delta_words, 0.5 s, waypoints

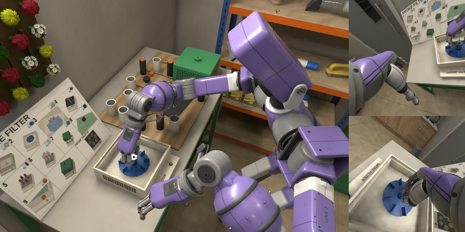R -126 810 566, 3 99 10, -47 11 -88, 20, tips 15 30 125, 23 67 125, 6 64 126, -10 43 57. L -3 680 314, 0 100 0, 99 0 12, 96, tips 15 12 123, 21 -106 124, 4 -106 125, -13 -107 122. Base. Camera 882, 3 72 70, 100 -4 0

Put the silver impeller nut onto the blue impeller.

R down 12 tipaway 0 close 16t499507499i500499500m500495498r500500500 L right 0 B500500500
